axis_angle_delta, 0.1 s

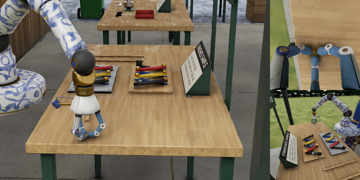R 455 -360 863, 0 0 -100, 44 90 -1, 13, tips 0 -16 132, 12 7 132, -12 7 132. Base. Camera 666 -1667 1491, -4 94 -34, 100 4 0

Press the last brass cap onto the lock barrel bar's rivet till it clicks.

position: 0.0 0.1 0.5; gripper: 0.0; thumb: 0.0 0.9 -0.5; index: -1.3 -0.8 -1.0; middle: 1.3 -0.7 -1.0
base: 0.0 0.0 0.0
